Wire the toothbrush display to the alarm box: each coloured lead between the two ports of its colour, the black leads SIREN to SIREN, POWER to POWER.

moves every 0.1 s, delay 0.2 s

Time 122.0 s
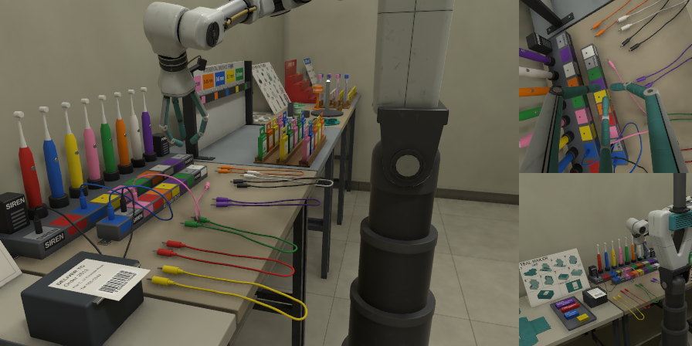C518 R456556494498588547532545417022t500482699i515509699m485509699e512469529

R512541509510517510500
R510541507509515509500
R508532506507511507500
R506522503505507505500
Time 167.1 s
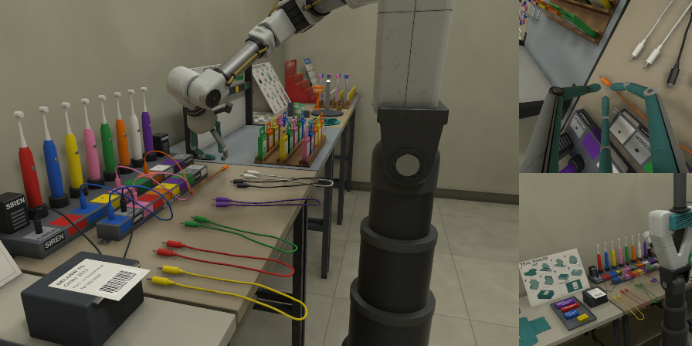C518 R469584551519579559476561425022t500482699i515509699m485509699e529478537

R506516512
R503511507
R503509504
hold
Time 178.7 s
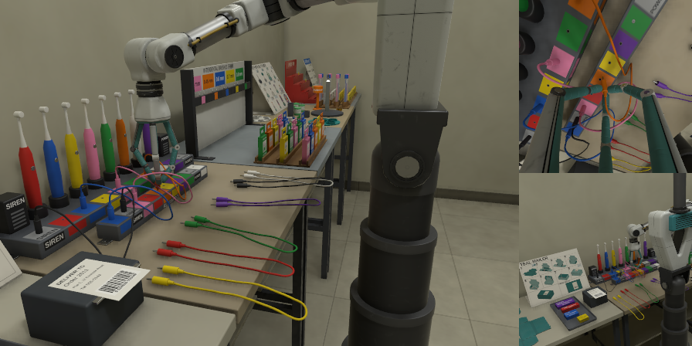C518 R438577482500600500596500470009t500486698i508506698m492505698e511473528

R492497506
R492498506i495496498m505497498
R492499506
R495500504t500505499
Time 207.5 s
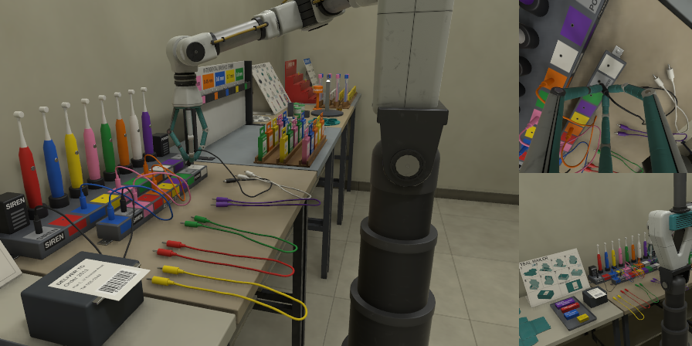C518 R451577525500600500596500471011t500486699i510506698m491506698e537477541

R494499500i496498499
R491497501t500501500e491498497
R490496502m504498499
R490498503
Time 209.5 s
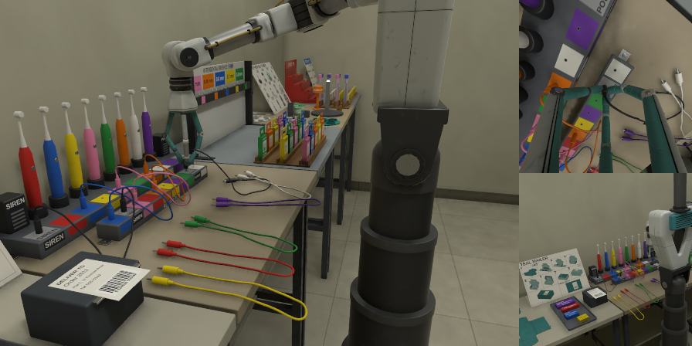C518 R447579526500600500596500471007t500488697i507505697m494505697e534477540

R497503499
R499503496
R501503495
R502504497
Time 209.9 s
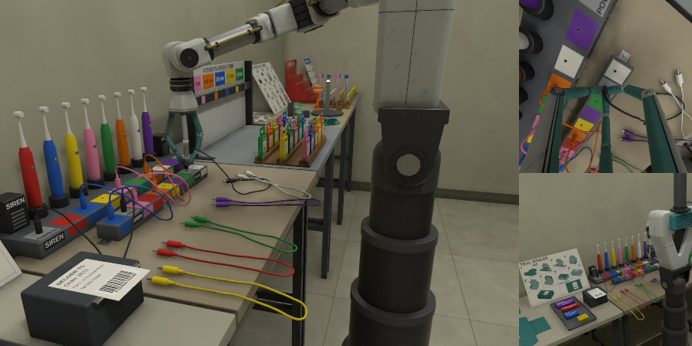C518 R447579526500600500596500471007t500488697i507505697m494505697e533478539

R502504500
Ri484488493m516487492
hold
R501500500
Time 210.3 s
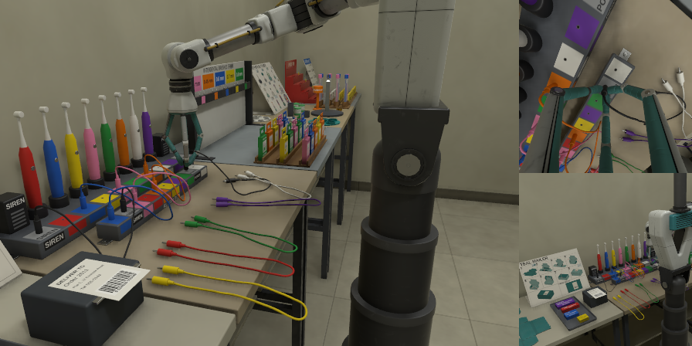C518 R447579526500600500596500471007t500488697i507505696m494505697e533478539

R501499500
hold
hold
Rt500511497i488490495m512490494
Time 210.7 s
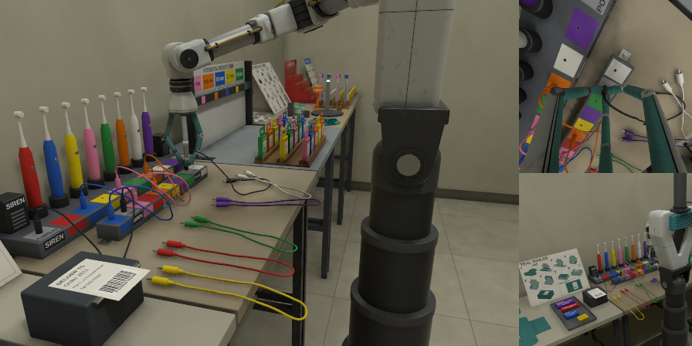C518 R447579526500600500596500471007t500487697i507505697m493505697e534478539

R500499499t500504499i496497498m504497498
Rt500500499i500501500m500501500
Rt500500499i499500500
R500499500t500501500i499499500m501499500
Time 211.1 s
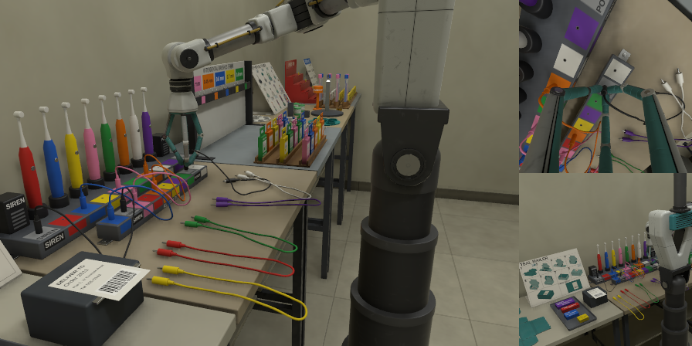C518 R447579526500600500596500471008t500486698i508505697m493505697e534478539

R500498500t500496502i504501502m496501502
R500497499t500500501i499498500m502498500
R500493499t500505498i493495497m506495497
R501488498t500500501i504502501m495502501
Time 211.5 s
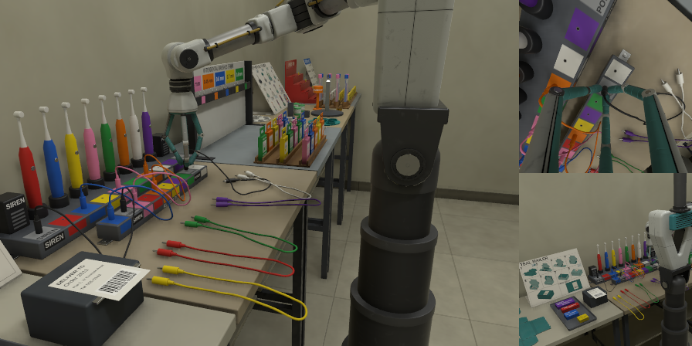C518 R447579527500600500596500471014t500484699i510506698m490506698e533478539

R501486499i507504502m493504502
R501487499t500498501i508504502m492504502
R501492499i502501501m498501501
hold
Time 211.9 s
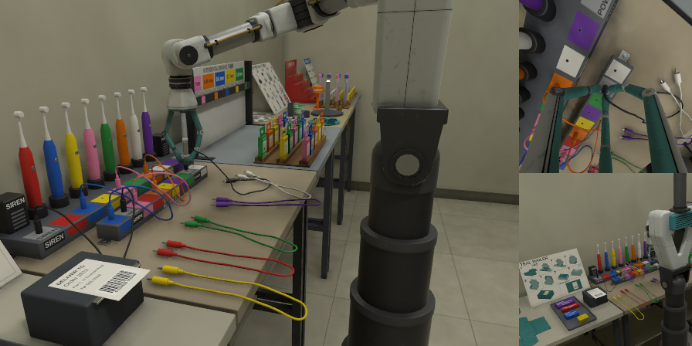C518 R447576527500600500596500471019t500484700i514508699m486508699e534476540

hold
Rt500502500i497498500m503498500
Rt500505500i495497500m505497500
Rm505497499
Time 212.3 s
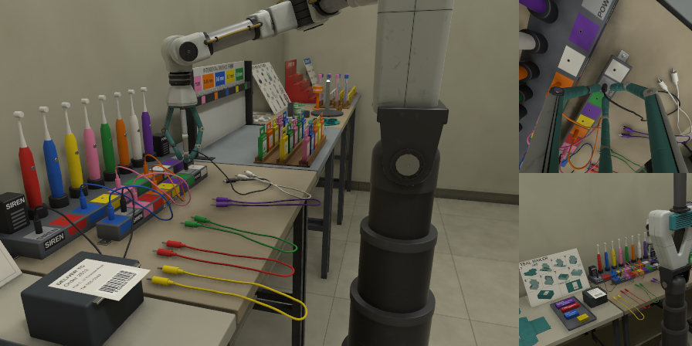C518 R447575527500600500596500471021t500483699i514509700m485508700e534476540

Rt500505500i495497499m505497499
Rt500505500i495497500m505497500
Rt500505500i496497500
Rt500499500i496498500m499500500
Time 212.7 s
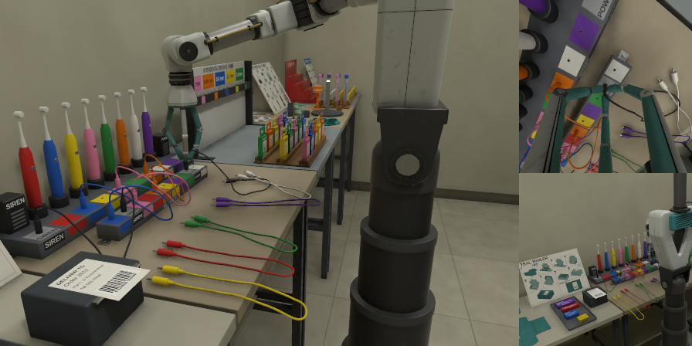C518 R447575527500600500596500471005t500490699i507504699m492504699e534476540

Rt500503499i496498498m504497498
Rt500508497i492495496m510494496
Rt500509497i492495496m512494496
Ri491494496m511494496
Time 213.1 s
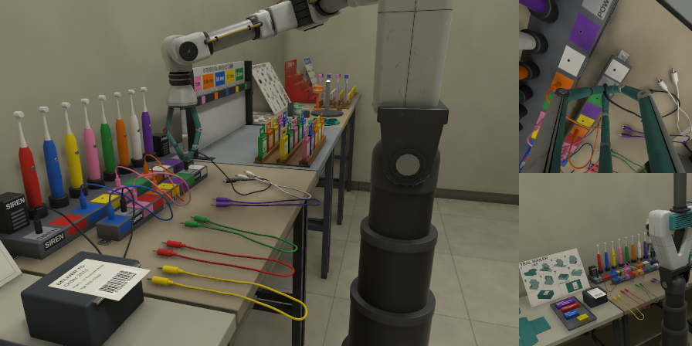C518 R447575527500600500596500471003t500491699i506503699m493504700e534476540

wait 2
R500502498
R501505498
R501509498
R502513499t500509497i490494496m512493495
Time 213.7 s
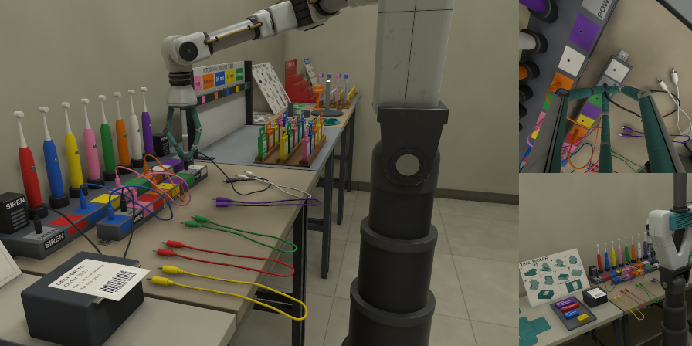C518 R447575526500600500596500471002t500492699i505503699m493504699e534476540

R503515499t500510496i488493495m513492494
R503515499t500511496i487493495m514492494
R503513498
R503514498i487492495
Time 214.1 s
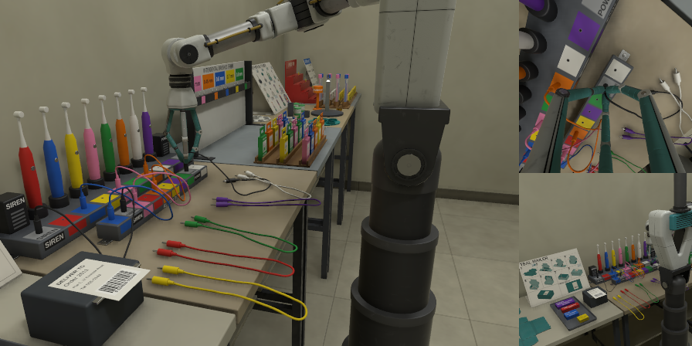C518 R447577526499600500596501471002t500492699i506503698m494504699e534477540

hold
hold
R502510499
R502506499
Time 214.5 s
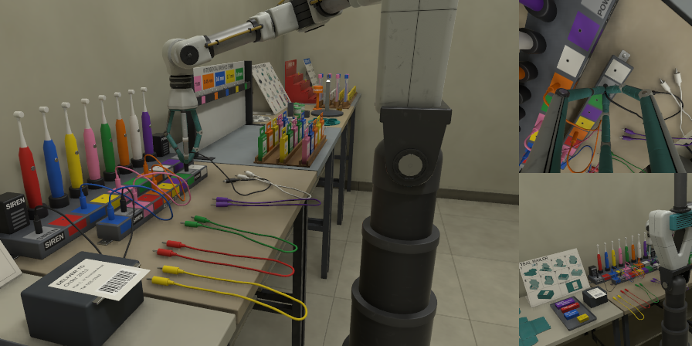C518 R447577526499600501596501471002t500492699i506503698m494504698e534478540

R502504499
hold
R502503498
hold
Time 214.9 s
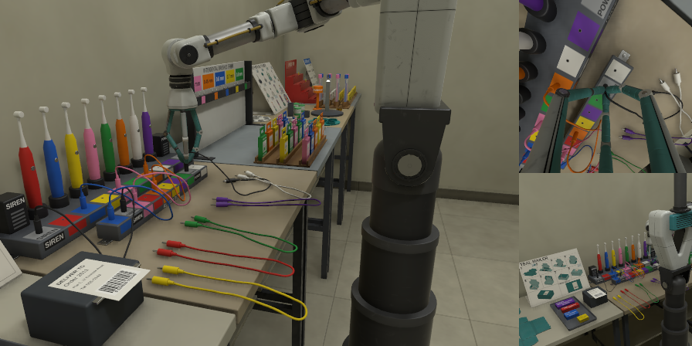C518 R447577527500600500596500471002t500493699i506504698m494505699e534477540

hold
R502501498t500509497i488493496m512492496
R502499498t500501499i497498498m504497498e501496501
Rt500493500i506503500m494502500
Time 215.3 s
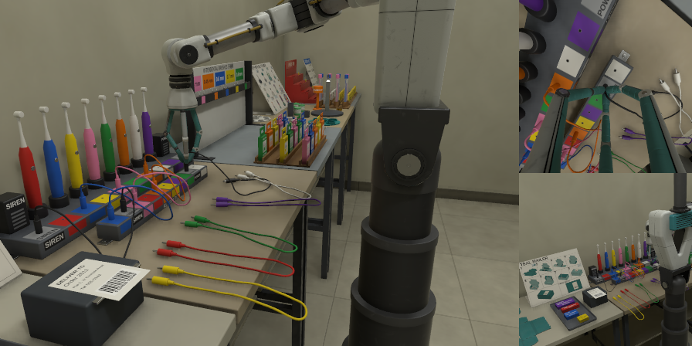C518 R447577527500600500596500471002t500492699i506503699m494505699e534477540

R501499498t500491501i509505501m491504501
Rt500491501i509506501m491505501
Rt500497501i504503501m496502501
R501498499
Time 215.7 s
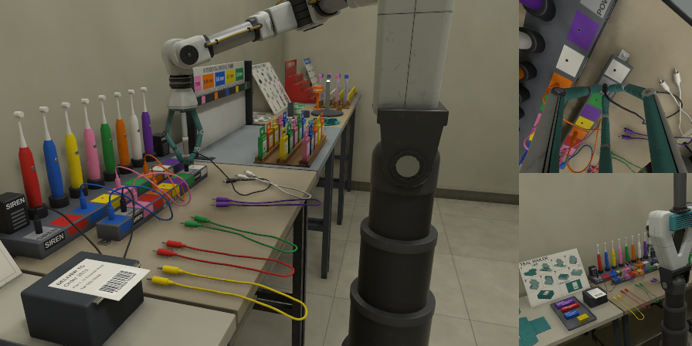C518 R447577526500600500596500471020t500483700i514508699m486508700e534476540

R501497499t500501500
R501492499
R501485499500500501500
R501471499499499502500
R502458499499498503500
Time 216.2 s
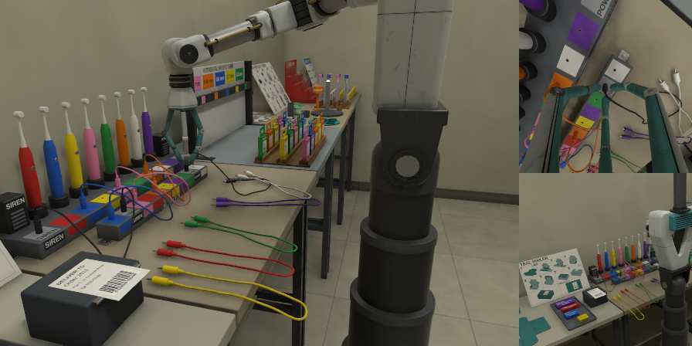C518 R447576526500600500596500471022t500483700i515509700m485508700e534475540

R505446499499497504500
R512442499499495506500
R525451500499492509500
R540466501499489513500
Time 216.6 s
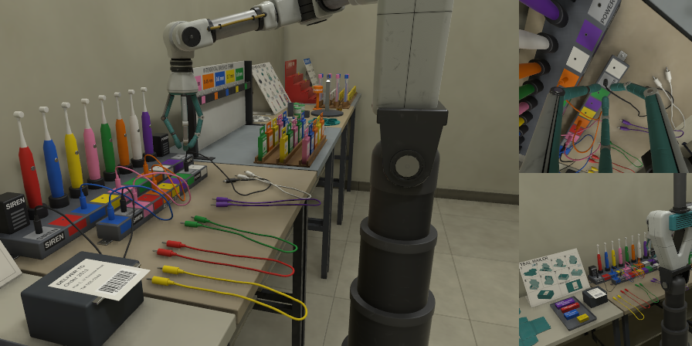C518 R447561526496600499596504473022t500483700i515509700m485508700e541470543

R551484502499487516500
R556496502499486517500
R557503502499486517500
R557506501499486517500
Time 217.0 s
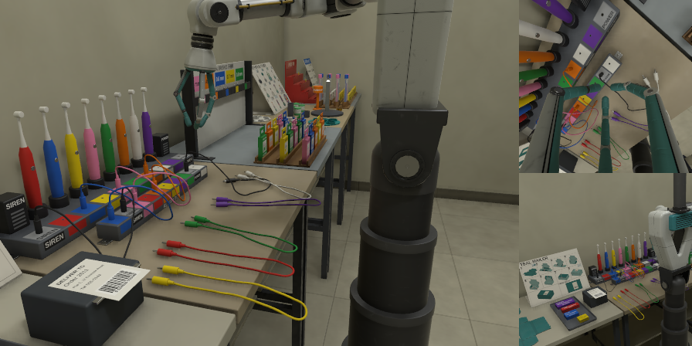C518 R460551527480598497597519486022t500483700i515509700m485508700e568468546

R555510501500486517500
R552514500500487517500
R539516500500489514500e557493481
R526516500500493510500
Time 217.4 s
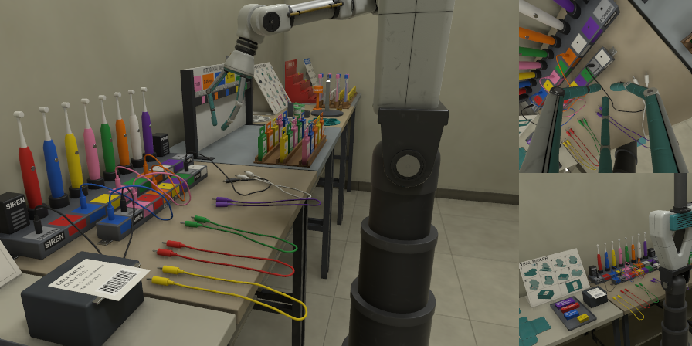C518 R478553528462592492592539502022t500483700i515509700m485508700e598465541

R515515500500495507500
R512516499501496505500
R512515499501496505500
R512516500501496505500e505485497
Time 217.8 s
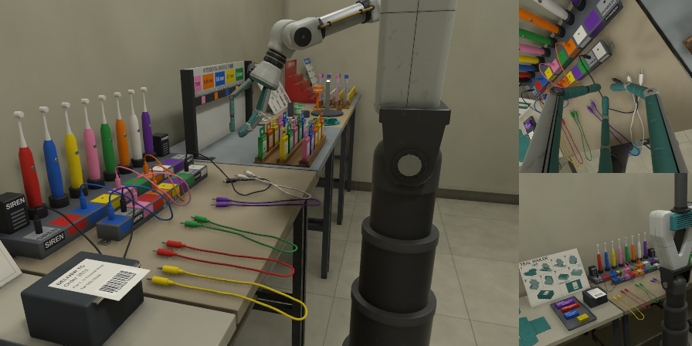C518 R486558528451587488586550510022t500483700i515509700m485508700e608464537

R512522500501496507500e498480500
R514534500501495508500e492482503
R514537499501495509500e492493503
R512531498501495507500e493501503
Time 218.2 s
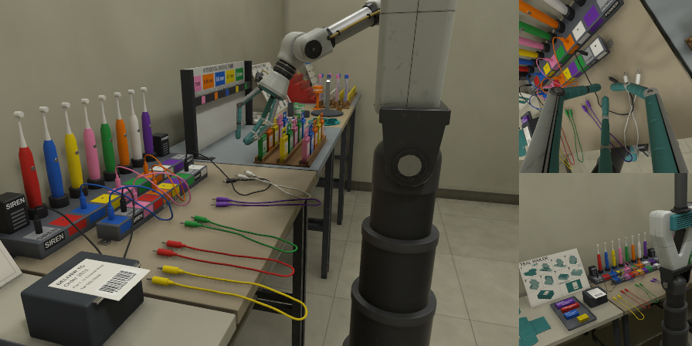C518 R490565528446583487582555515022t500483700i515509700m485508700e609459537

R508518497501497505500e495502502
R504508497e496499502
Re497500501
hold
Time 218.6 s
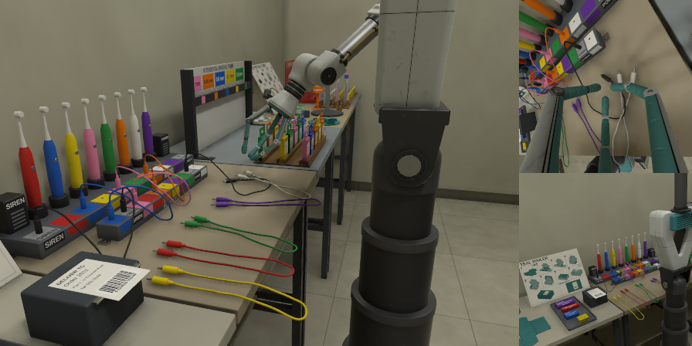C518 R493575529441579485576561519022t500483700i515509700m485508700e607459537

hold
R500499498
hold
hold
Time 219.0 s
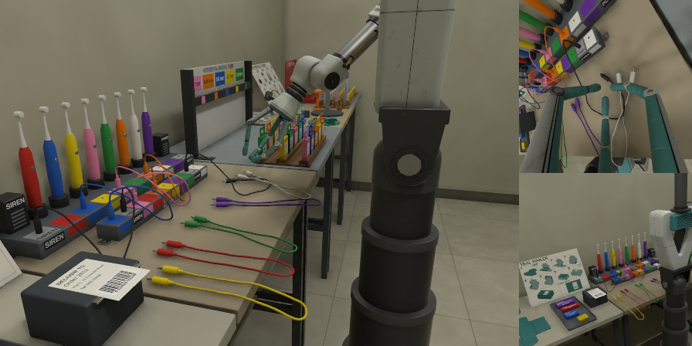C518 R493575528440579485576562519022t500483700i515509700m485508700e607459537

R498502497
R494505497
R487513496
R479521494500502500500
R475527493
R473527493500503500500
